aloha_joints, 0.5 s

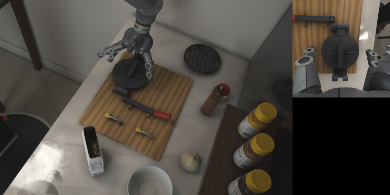R joints -62 62 -25 69 -11 78 -163, 518 426 91, -1 -30 -95, -100 -3 2, 152, tips 0 -91 176, 30 125 157, 0 90 178, -30 123 159. Torso joints 929. Camera 787 -196 962, -14 51 -85, 88 45 12
[-1.077, 1.086, -0.435, 1.198, -0.185, 1.359, -2.849, 1.00, 0.000, -0.091, 0.176, 0.030, 0.125, 0.157, 0.000, 0.090, 0.178, -0.030, 0.123, 0.159, 0.929]

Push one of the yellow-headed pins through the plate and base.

[-1.053, 1.015, -0.444, 1.308, -0.102, 1.279, -2.742, 0.81, 0.000, -0.075, 0.176, 0.030, 0.125, 0.157, 0.000, 0.070, 0.178, -0.030, 0.125, 0.156, 0.929]
